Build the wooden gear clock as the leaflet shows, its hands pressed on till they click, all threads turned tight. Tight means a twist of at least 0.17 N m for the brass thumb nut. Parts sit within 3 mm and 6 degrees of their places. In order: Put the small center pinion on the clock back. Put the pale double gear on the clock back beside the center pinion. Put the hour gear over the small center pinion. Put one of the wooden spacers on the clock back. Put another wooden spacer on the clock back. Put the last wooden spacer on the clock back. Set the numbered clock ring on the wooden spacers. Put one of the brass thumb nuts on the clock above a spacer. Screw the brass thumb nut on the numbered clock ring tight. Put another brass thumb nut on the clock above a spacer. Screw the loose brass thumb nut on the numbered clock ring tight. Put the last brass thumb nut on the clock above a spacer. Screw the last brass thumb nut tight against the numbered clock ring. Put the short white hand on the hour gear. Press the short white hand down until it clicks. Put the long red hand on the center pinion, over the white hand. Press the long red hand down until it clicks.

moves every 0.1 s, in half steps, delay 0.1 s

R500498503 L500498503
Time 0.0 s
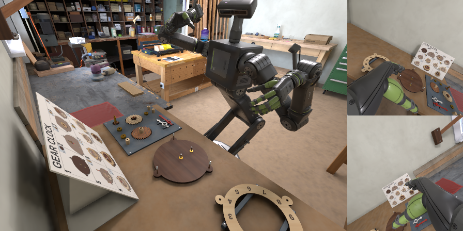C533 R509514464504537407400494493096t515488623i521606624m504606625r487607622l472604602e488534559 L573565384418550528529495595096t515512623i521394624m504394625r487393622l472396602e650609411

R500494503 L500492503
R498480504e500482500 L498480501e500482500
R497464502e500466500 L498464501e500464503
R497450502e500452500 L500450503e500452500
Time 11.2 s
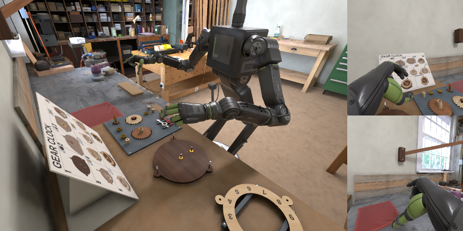C533 R429584521450557434419442511072t515488623i515606624m506544574r490540566l479539560e531597582 L501583370422558524560558555045t515483624i524423625m507423625r490460566l479461560e623596393

B521549566
B522552570
B522552570
B521550567
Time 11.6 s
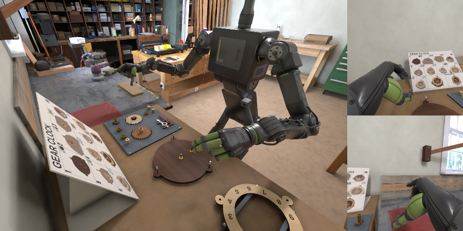C533 R429584470462557427418442496072t515488623i515606624m506544574r490540566l479539560e520597554 L526584334419558510549557565045t515483624i524423625m507423625r490460566l479461560e639596381

B518543558
B515535548
B511525534
B505512517
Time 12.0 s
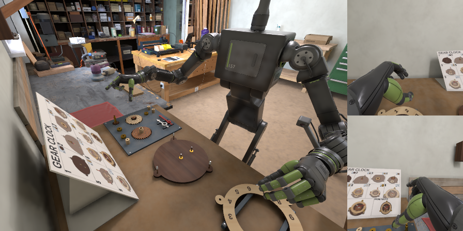C533 R440584416477557421421442481072t515488623i515606624m506544574r490540566l479539560e513597516 L561584302418557495536558573045t515483624i524423625m507423625r490460566l479461560e665596369

hold
hold
hold
R504498495
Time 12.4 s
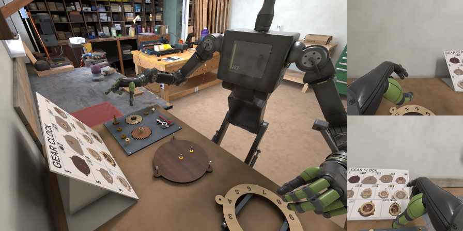C533 R441584414478557421421442480072t515488623i515606624m506544574r490540566l479539560e513596515 L563583302419558493535558574045t515483624i524423625m507423625r490460566l479461560e665596369

hold
hold
hold
hold
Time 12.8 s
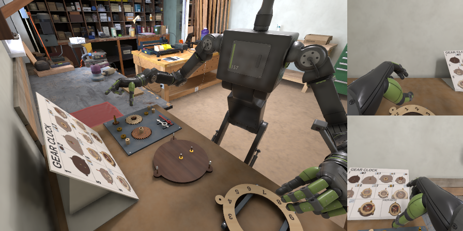C533 R441584413478557421421442480072t515488623i515606624m506544574r490540566l479539560e513597514 L564584300419558493535558574045t515483624i524423625m507423625r490460566l479461560e665596369

hold
R501496502t500501500i500499500
R500488500506496501500t500512502i500489502
R500478500513490500500t500513501i500487501
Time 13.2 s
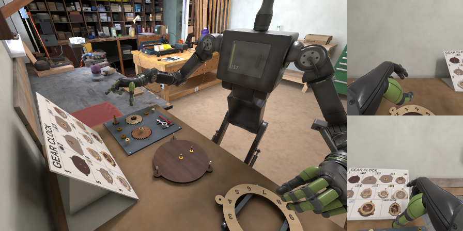C533 R441584413479558421421442479070t515489623i515604624m506544574r490540566l479539560e512595515 L564584301419558493535558574045t515483624i524423625m507423625r490460566l479461560e665596369

R495470504521486502500t500514501i500485501
R490470507527482503500t500511500i500488500
R486474508530480503500t500511500i500488500
R486484508530480503500t500512500i500489500
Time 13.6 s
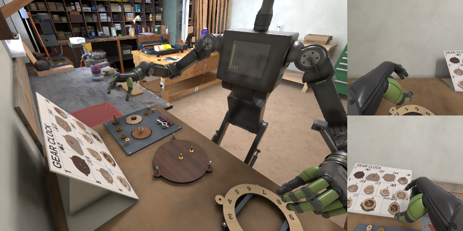C533 R439579414486570430425446461043t515507625i515585626m506544574r490540566l479539560e498577522 L564584301419558493535558574045t515483624i524423625m507423625r490460566l479461560e665596369

R484488509530480503500t500510500i500488500
R481490511530480503500t500509500i500488500
R480492513530482503500t500509500i500495500
R480494513531480502500t500509500i500495500
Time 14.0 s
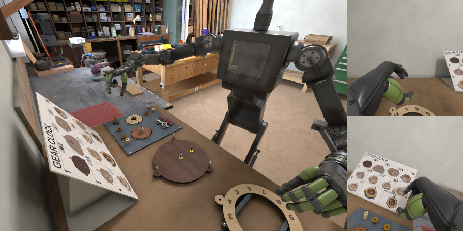C533 R435578416493584445433456440023t515519625i515570626m506544574r490540566l479539560e490561523 L564584301419558493535558574045t515483624i524423625m507423625r490460566l479461560e665596369

R481496511531480502500t500511498i501486497m500500499r500500499l500500499
R483496510530480503500t500504500i500497500m500499500r500499500l501500500
R486500508530480503500t501514496i502487496m500500499r500500499l500500499
R486502508530478503500t500498500i499505501m500500501r500500501l500500501
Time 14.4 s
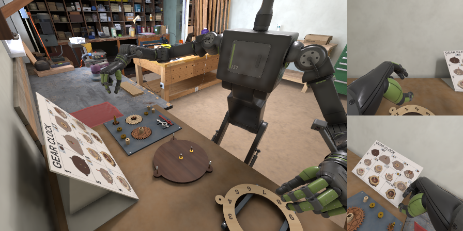C533 R431578420499594465444470423008t515529624i516562625m506543574r490540565l479539559e485560515 L564584301419558493535558574045t515483624i524423625m507423625r490460566l479461560e665596369

R486506508530480503500
R486516508530480503500t499493502
R488548507525484504500
R491580504520486503500l500500499
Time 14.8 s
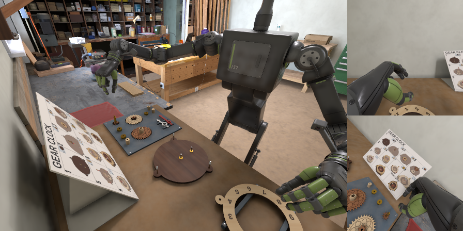C533 R428580422501599484455486412011t515528624i515565625m506543575r490540566l479539560e482559507 L564584301419558493535558574045t515483624i524423625m507423625r490460566l479461560e665596369

R495592504517490503500
R498582501514492502500
R502560499510494500500
R503538500506496501500
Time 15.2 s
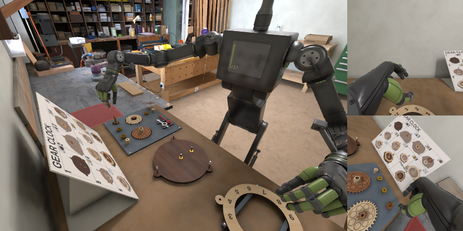C533 R427598423500600497463497407012t515527625i515566625m506543575r490540566l478539559e482563503 L564584301419558493535558574045t515483624i524423625m507423625r490460566l479461560e665596369

R503516500504498502500
hold
hold
hold
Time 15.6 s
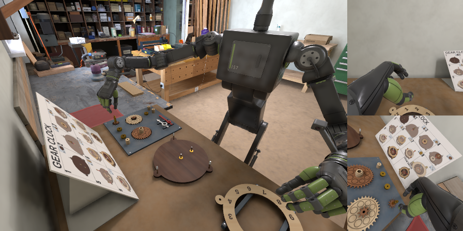C533 R427604423500600501465501406012t515527625i515566625m506543575r490540566l478539559e483565501 L564584301419558493535558574045t515483624i524423625m507423625r490460566l479461560e665596369

hold
R503506500
R503516498497500500500
R503524498
R503526500
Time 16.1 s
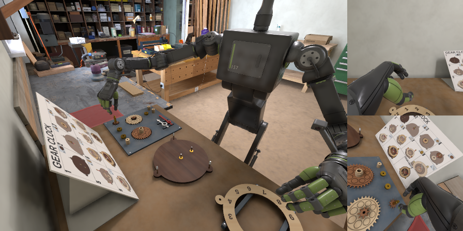C533 R427607422500600499465500406012t515527625i515566625m506543575r490540566l478539559e483566501 L564584301419558493535558574045t515483624i524423625m507423625r490460566l479461560e665596369

R503534500
R502540499
R503536500
R503522500
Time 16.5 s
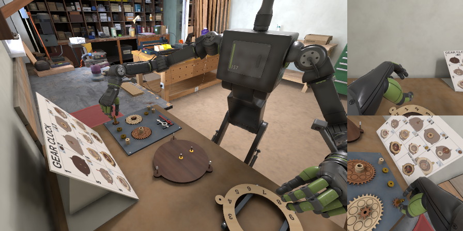C533 R427615422500600499465500406012t515527625i515566625m506543575r490540566l478539559e484569500 L564584301419558493535558574045t515483624i524423625m507423625r490460566l479461560e665596369

R503510500
hold
hold
Rt500506500i500496500
hold
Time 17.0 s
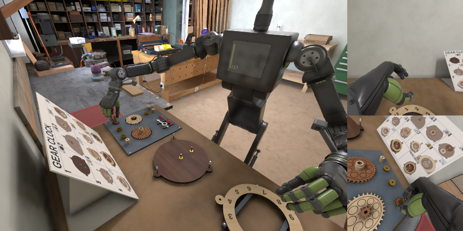C533 R427617422500600499465500406011t515529625i515565625m506543575r490540566l478539559e485570500 L564584301419558493535558574045t515483624i524423625m507423625r490460566l479461560e665596369

Rt500506500i500495500
Rt500505500i500495500
Rt500505500i501495500
Rt500505500i501495500
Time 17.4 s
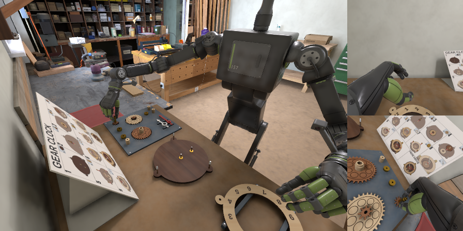C533 R427616422500600499465500406001t515535625i516559626m506543575r490540566l478539559e485570500 L564584301419558493535558574045t515483624i524423625m507423625r490460566l479461560e665596369

Rt500503499i500498499
Rt501508497i501493497m500500498r500500498l501500499
Rt501513495i502487495m500500497r500500497l501500497
R501498502t501514495i502486495m500500497r500500497
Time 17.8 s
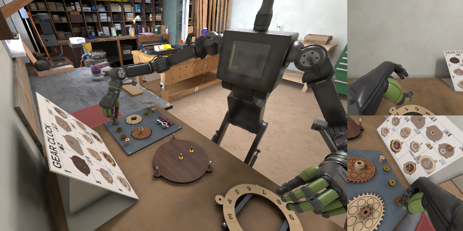C533 R427616422500600499465500406000t515537624i516558625m506544573r490540564l479539558e485570500 L564584301419558493535558574045t515483624i524423625m507423625r490460566l479461560e665596369

Rm500500497r500500497l501500497
Rt502513495m500500497r500500497
Rm500500497r500500497l501501498
Rm500500497r500500497l500500498
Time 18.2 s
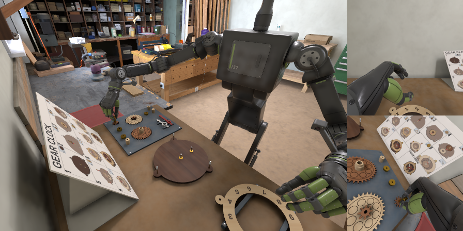C533 R427617422500600499465500406000t515537624i516558625m506544569r490540561l479539555e485570500 L564584301419558493535558574045t515483624i524423625m507423625r490460566l479461560e665596369

hold
R503494500m500500497r500501497l500500498
R504474499500498500500
R509452496m500500497l500501499
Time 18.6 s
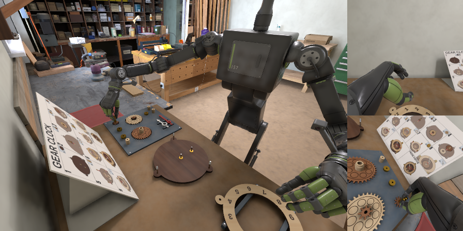C533 R427616422500600500465500406000t515537624i516558625m507544566r490540558l479539553e485570500 L564584301419558493535558574045t515483624i524423625m507423625r490460566l479461560e665596369

R530438483500498500500m500500497r499501499l500501499
R552438466500498500500
R573460451500496500500
R587484443m500501499r500501499l500501499e500504490
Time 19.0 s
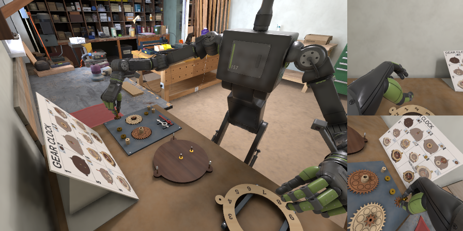C533 R437604415500600499467499405000t515537624i516558625m507544563r490541557l479540551e483567501 L564584301419558493535558574045t515483624i524423625m507423625r490460566l479461560e665596369

R594496438500498500500
R591496438
R591498438500498500500
R592498439
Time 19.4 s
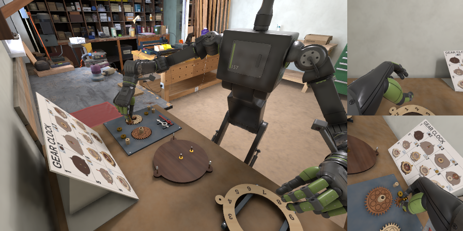C533 R456604401500600500469500405000t515537624i516558625m507545562r490542556l478541551e484570496 L564584300419558493535558574045t515483624i524423625m507423625r490460566l479461560e665596369

R589498439500498500500
R589498439
R589496439499498498500
R592498439499496498500
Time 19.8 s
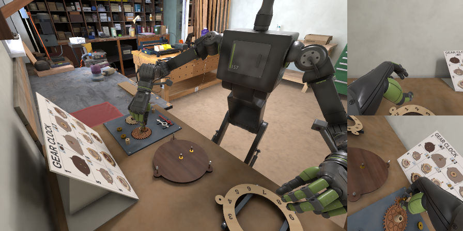C533 R475603388500600499470499405000t515537624i516558625m507545562r490542556l478541551e486575485 L564584300419558493535558574045t515483624i524423625m507423625r490460566l479461560e665596369

R590498441
R588498440
R589498439500498500500
R590498441
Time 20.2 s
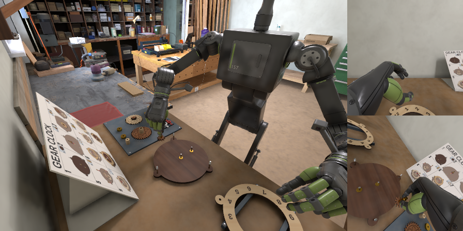C533 R494604374500600499471500404000t515537624i516558625m507545562r490542556l478541551e490579470 L564584300419558493535558574045t515483624i524423625m507423625r490460566l479461560e665596369

R584498445500498500500
R573500451
R546508468498498501500
R525516487498496501500
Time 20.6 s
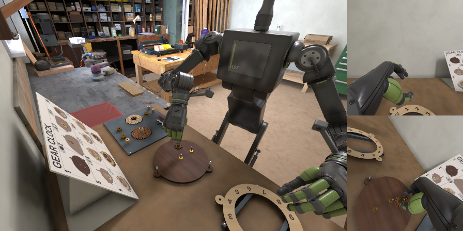C533 R509604363500600500473500404000t515537624i516558625m507545562r490542556l478541551e496582457 L564584300419558493535558574045t515483624i524423625m507423625r490460566l479461560e665596369

R509514498
hold
hold
R500498503
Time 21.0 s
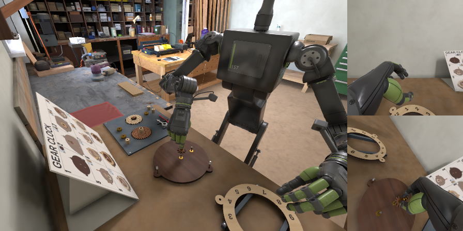C533 R511607363500600499474499403000t515537624i516558625m507545562r490542556l478541551e497582457 L564584300419558493535558574045t515483624i524423625m507423625r490460566l479461560e665596369

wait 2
R498498504
hold
R498498504
Re494494499
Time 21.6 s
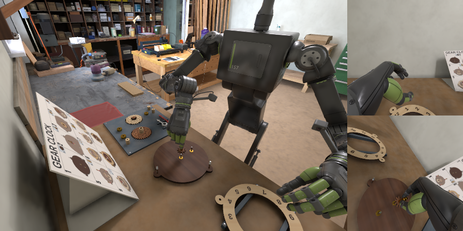C533 R510607363500600499474499403000t515537624i516558625m507545562r490542556l478541551e497583457 L564584300419558493535558574045t515483624i524423625m507423625r490460566l479461560e665596369

hold
hold
R501502502497500500500
R501508502496500501500
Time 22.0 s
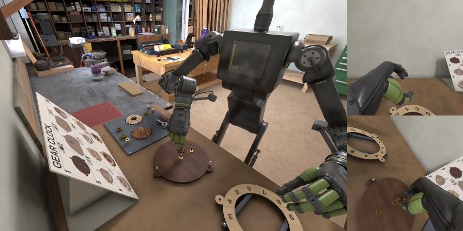C533 R510607363500600499474499403000t515537624i516558625m507545562r490542556l478541551e496582457 L564584300419558493535558574045t515483624i524423625m507423625r490460566l479461560e665596369

R501508504496500501500
R501506504496500501500
hold
hold
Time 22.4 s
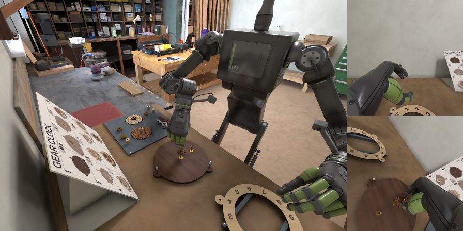C533 R510609363499600496474496404000t515537624i516558625m507545562r490542556l478541551e497584459 L564584300419558493535558574045t515483624i524423625m507423625r490460566l479461560e665596369

hold
R500498500
R500500500500500503500
R501502502
R501504502
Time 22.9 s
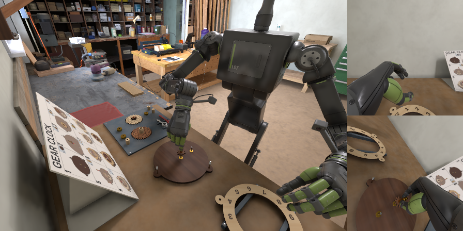C533 R510609363498600496474496404000t515537624i516558625m507545562r490542556l478541551e497584459 L564584300419558493535558574045t515483624i524423625m507423625r490460566l479461560e665596369

R501504502
R500502503
R500502503
R500506503
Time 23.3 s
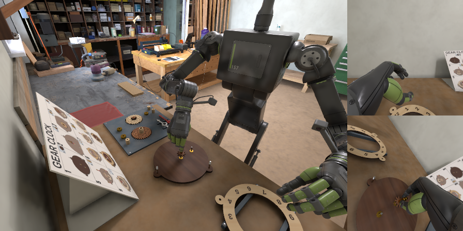C533 R510610362498600496474496404000t515537624i516558625m507545562r490542556l478541551e497584459 L564584300419558493535558574045t515483624i524423625m507423625r490460566l479461560e665596369

R500508503
R500508503
R500508503
R500510503
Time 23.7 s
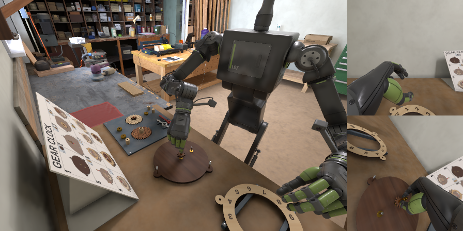C533 R510612362498600496474496404000t515537624i516558625m507545562r490542556l478541551e498585460 L564584300419558493535558574045t515483624i524423625m507423625r490460566l479461560e665596369

R500510503
R500508503
R500506503500500500500
R500504503
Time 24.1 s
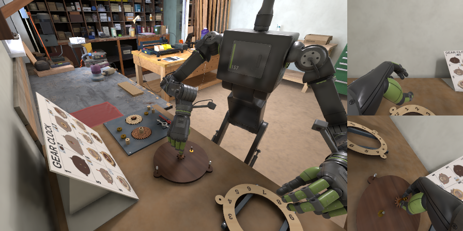C533 R510615363498600496474496404000t515537624i516558625m507545562r490542556l478541551e498586460 L564584300419558493535558574045t515483624i524423625m507423625r490460566l479461560e665596369

R501502502
hold
hold
Rt502510497i502489496r500501500
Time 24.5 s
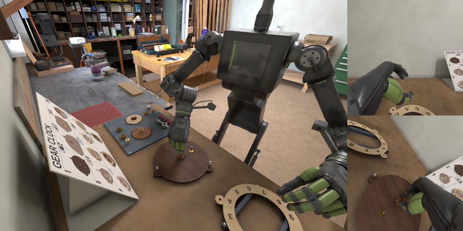C533 R510615363498600496474496404000t515537624i516558625m507545562r490542556l478541551e498586460 L564584300419558493535558574045t515483624i524423625m507423625r490460566l479461560e665596369

Rt501503499i501496499
Rt500499500i500501500r500499500
Rt500497500i499503500r500499500
Rt500496500i499505500
Rt500492500i499507500m500499505r500499504l500499501
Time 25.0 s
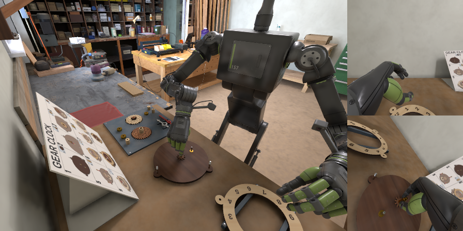C533 R510615362498600496474496404002t515535624i516559625m507545562r490542556l478541551e498586460 L564584300419558493535558574045t515483624i524423625m507423625r490460566l479461560e665596369

Rt500494500i499505500m500499504l501498505
Rm500499507r500499507l500499504
Rl500499503
Rm499501504r500500504l500499505
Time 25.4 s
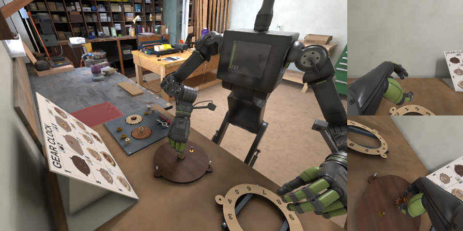C533 R511615362498600496474496404012t515528624i515566625m507543569r490540562l478540555e498586460 L564584300419558493535558574045t515483624i524423625m507423625r490460566l479461560e665596369

Rm499501503r500500502
Rr500500502l501501503
Rm500500502l501500501
R500494503
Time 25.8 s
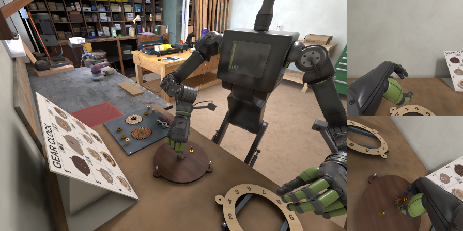C533 R510615362498600496474496404012t515528624i515566625m506544572r490540566l479539559e498586460 L564584300419558493535558574045t515483624i524423625m507423625r490460566l479461560e665596369

R498476504m500500502
R496452508t500493500i500506500
R484434522500498500500t500492500i500508500m500500501
R465430541502496499500t500493500
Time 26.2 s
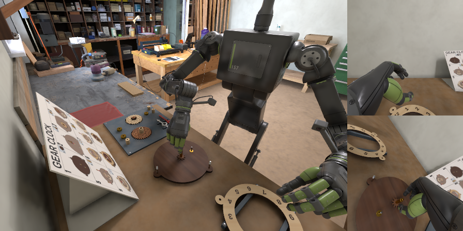C533 R509607364498600496474496403020t515522624i515571625m506544574r490540566l479539560e496583460 L564584300419558493535558574045t515483624i524423625m507423625r490460566l479461560e665596369

R446450562502496499500
R433476577502496499500
R426494585502496499500
R426498585502494499500
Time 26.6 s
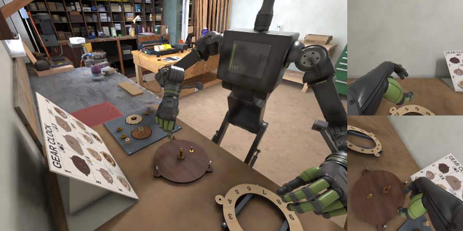C533 R496600379499600497477497403025t515519624i515574625m506544574r490540566l479539560e488578475 L564584300418558493535558574045t515483624i524423625m507423625r490460566l479461560e665596369

R427498584e478472591
R426498582500496500500e482466590
R426498582503496500500
R427498584502496499500
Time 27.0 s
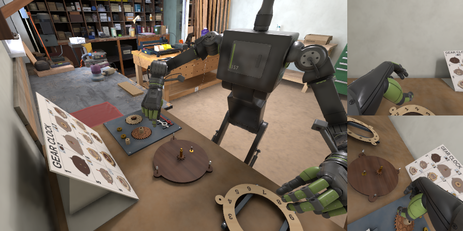C533 R480600397499600498481498402025t515519624i515574625m506544574r490540566l479539560e485572495 L564584300419558493535558574045t515483624i524423625m507423625r490460566l479461560e665596369

R427498584502496499500
R426498585502494499500
R426498582
R428500581500496500500
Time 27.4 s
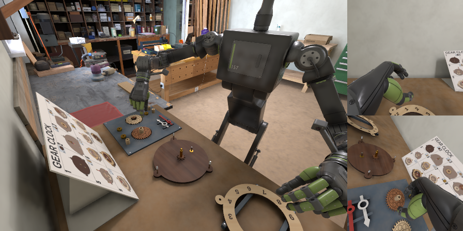C533 R464600414500600499484499401025t515519624i515574625m506544574r490540566l479539560e485564511 L564584301419558493535558574045t515483624i524423625m507423625r490460566l479461560e665596369

R429508580501496502500
R433522574503496500500
R455548553502496499500
R474568532
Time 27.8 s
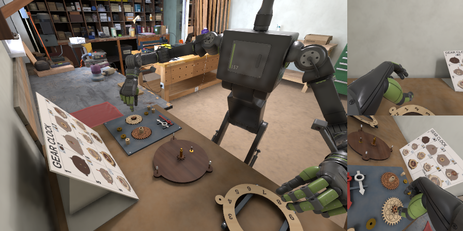C533 R450605429500600499487499401025t515519624i515574625m506544574r490540566l479539560e487560519 L564584301419558493535558574045t515483624i524423625m507423625r490460566l479461560e665596369

R490562513
R500540503
R503518500
R503504500
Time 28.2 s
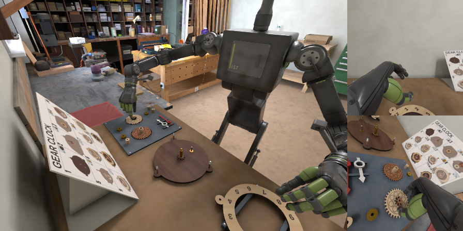C533 R449615431500600500487500401025t515519624i515574625m506544574r490540566l479539560e488563519 L564584300419558493535558574045t515483624i524423625m507423625r490460566l479461560e665596369

hold
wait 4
R504496499
hold
hold
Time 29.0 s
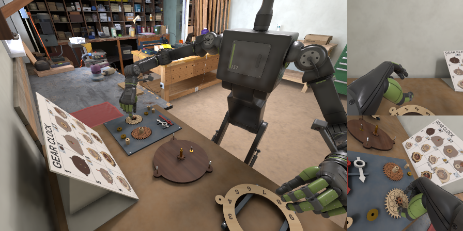C533 R449615431500600500487500401025t515519624i515574625m506544574r490540566l479539560e488563519 L564584301419558493535558574045t515483624i524423625m507423625r490460566l479461560e665596369

hold
R503510498500498500500
R503522498
R504524499
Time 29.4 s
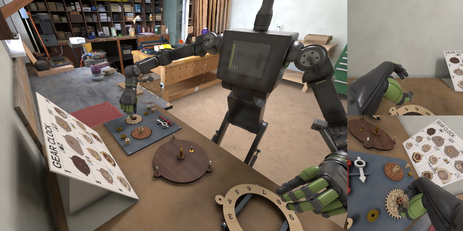C533 R449618430500600500488500401025t515519624i515574625m506544574r490540566l479539560e489564518 L564584301419558493535558574045t515483624i524423625m507423625r490460566l479461560e665596369

R503518500
R503510500
R501502502501500502500
hold
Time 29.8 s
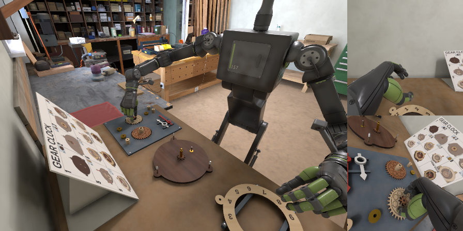C533 R449621430500600500488500401025t515519624i515574625m506544574r490540566l479539560e489565518 L564584301419558493535558574045t515483624i524423625m507423625r490460566l479461560e665596369

Rt500505500i500495500
hold
Rt500505500i500495500
Rt500504500i500495500
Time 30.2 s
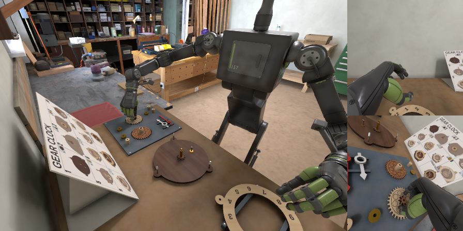C533 R449621430500600500488500401018t515524624i515570625m506544574r490540566l479539560e489565518 L564584301419558493535558574045t515483624i524423625m507423625r490460566l479461560e665596369

Rt500503500i500495500
Rt500503500i500495500
Rt500504500i500495500
Rt500504500i500494500
Ri501496499
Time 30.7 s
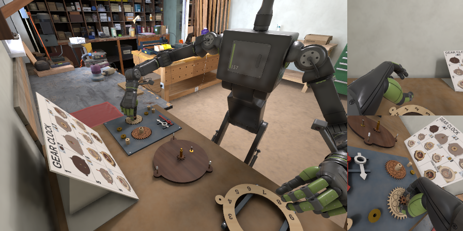C533 R449621430499600500488500401012t515527624i515564626m506544574r490540566l479539560e489565518 L564584301419558493535558574045t515483624i524423625m507423625r490460566l479461560e665596369

Rt501509498i502490497m500500498r500500498l500501498
Rt501514496i502486495m500500497r500500497l501500497
Rt501509497i501493497m500500497r500500497l501500497
Rt501506498i501495498m500500497r500500497l501500497
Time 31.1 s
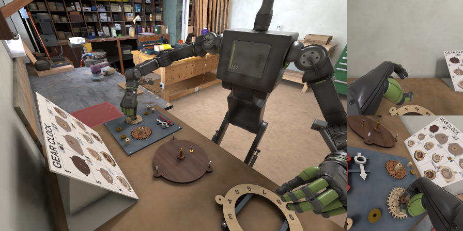C533 R449621430500600500488500401009t515529624i516562625m506544572r490540564l479539558e489565518 L564584301419558493535558574045t515483624i524423625m507423625r490460566l479461560e665596369

Rm500500497r500500497
Rm500500497r500500497l500500498
Rm500500497r500500497l500500498
hold
